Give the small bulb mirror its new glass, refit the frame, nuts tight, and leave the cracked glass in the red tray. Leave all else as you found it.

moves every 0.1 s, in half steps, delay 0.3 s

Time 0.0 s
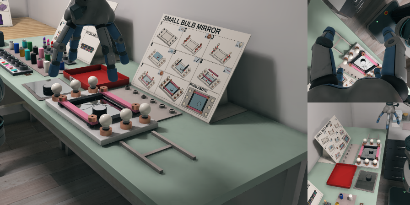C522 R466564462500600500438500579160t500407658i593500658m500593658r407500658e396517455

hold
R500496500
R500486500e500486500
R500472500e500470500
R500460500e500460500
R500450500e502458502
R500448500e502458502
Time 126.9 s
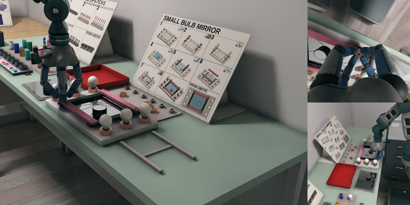C522 R432608528501600500450500586019t500481658i519500657m500519657r481500658e387487521

R500506498500388500500i496500499
R500506498500428500500t500502499m500497499
Ri496500499r503500499
hold
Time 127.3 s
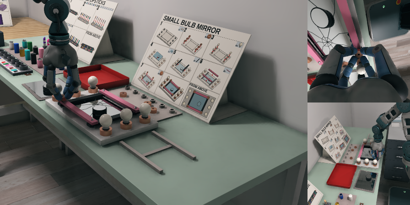C522 R432608528500600501402500519019t500481658i519500657m500520658r481500658e387487521

Rm500497499
R500504500m500496499
R500496500r504500499
R500488500500506500500
R500490500500546500500
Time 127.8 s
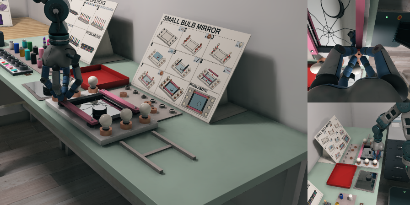C522 R432608528500600501400500507019t500481657i519500658m500519658r481500658e387487521

R500496500500590500500t500499500i500500499m500499500r500500499
R500500500500612500500i502500500m500502500r498500500
R500500500500618500500i503500501
R500500500500618500500
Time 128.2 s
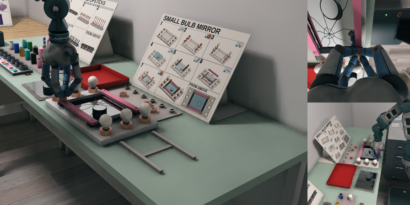C522 R432607528500600501405500531014t500483657i516500657m500516657r484500657e385487521

R502500500500618502500
R502500500500618502500
R500500500500618500500e492504501
R498500500500618500500
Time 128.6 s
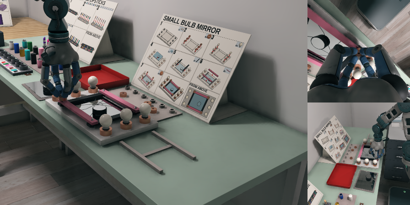C522 R432607528501600500462500592017t500482657i518500657m500518657r482500657e385487521

R498500498500618500500
R502500498500618500500
R502500500500616500500
R500500500500616500500
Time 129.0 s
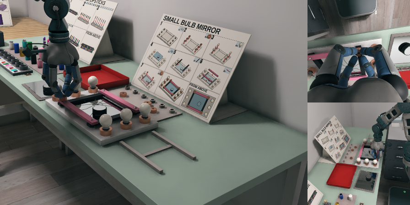C522 R432606528500600500547500588017t500482657i518500657m500518657r482500657e384487521

R500500500500618500500
R500500500502618500500
R500500500502618500500
R500500500500618500500
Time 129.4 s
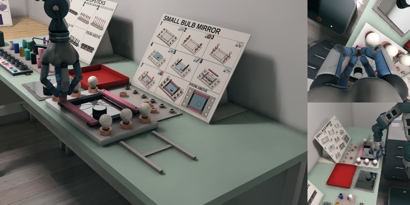C522 R432607527500600499598500521017t500482657i518500657m500518657r482500657e385487521

R500500500500616500500
R500500500500616500500
R500500500500618500500
R500500500500618500500
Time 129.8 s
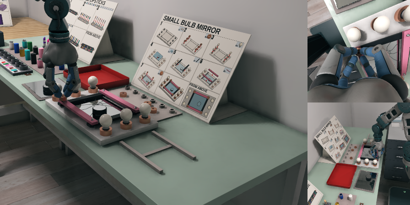C522 R432607528500600500579500438017t500482657i518500657m500518657r482500657e385487521

R500500500500618500500
R500500500500618500500e494508501
R500500500500616498500
R498500498500616498500
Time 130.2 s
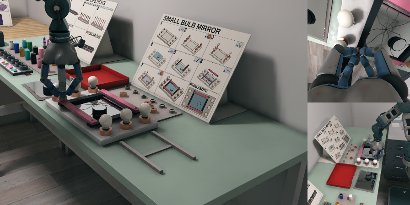C522 R432607528499600500503500400017t500482657i518500657m500518657r482500657e385487521

R502502498500610500500
R502510500500570500500
R500516502500518500500
R500512500500454500500
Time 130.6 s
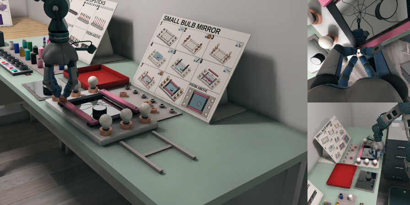C522 R432607527500600500426500433017t500482657i518500657m500518657r482500657e384488521

R500508500500406500500r499500501
R500508500500384500500t500500501m500500501
R500506500500380500500r499500501
R500508500500380500500r498500502
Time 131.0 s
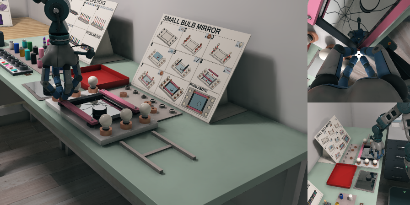C522 R432608528500600500428500431017t500482657i518500657m500518657r482500657e386488521

R500508498500380500500
R500508498500380500500
R500508498500380500500e498506500
R500508498500380500500e498506500
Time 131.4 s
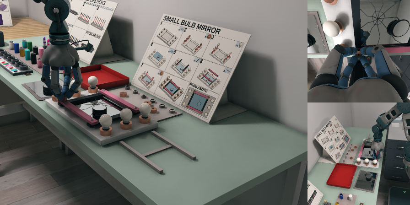C522 R432608528500600500506500400018t500482658i519500657m500518657r482500657e386488521

R500508498498380500500m500501500r498500501
R500508500498380500500
R500508498500380500500
R500508498500380500500t500501499i499500500m500501501
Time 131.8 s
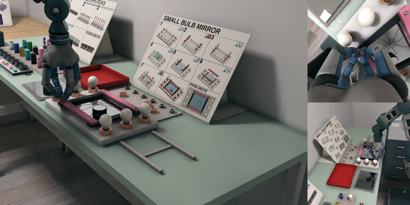C522 R432608528500600500581500441018t500481658i519500657m500518658r482500657e385488521

R502508498500380500500r497500501
R502508500500380500500
R500506500500380500500
R500506498498380500500r499500501
